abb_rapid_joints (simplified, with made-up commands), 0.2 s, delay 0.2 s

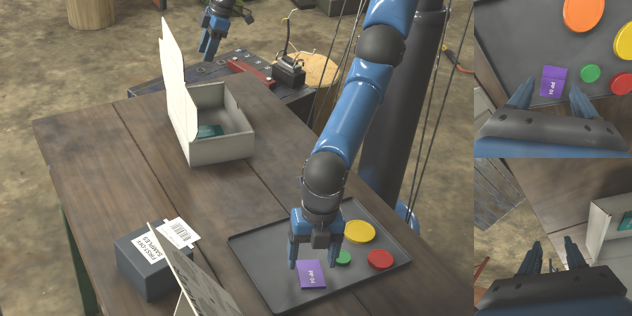R joints -9 -10 111 -3 -83 9, 437 -174 114, 31 0 -95, 1 100 0, 44. L joints 47 28 50 0 -78 30, 427 587 44, 0 0 -100, -97 23 0, 69. Torso joints 804. Base. Camera 826 1276 904, -25 -75 -62, -95 30 3
T_ROB_R: MoveAbsJ [-8.5,-10.1,110.5,-2.9,-82.7,8.9], v10, fine, tool0;
T_ROB_R: g_MoveTo 44.2;
T_ROB_L: MoveAbsJ [46.9,28.5,49.9,0.0,-78.4,29.8], v10, fine, tool0;
T_ROB_L: g_MoveTo 69.1;
Set_torso [804.4];
Set_base [0.0,0.0,0.0];

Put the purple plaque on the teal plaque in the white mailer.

T_ROB_R: MoveAbsJ [-8.4,-10.1,110.6,-2.8,-82.7,8.9], v10, fine, tool0;
T_ROB_L: MoveAbsJ [47.3,31.9,39.0,-0.1,-70.6,29.6], v300, fine, tool0;
T_ROB_L: g_MoveTo 66.1;
Set_base [0.2,0.0,0.0];
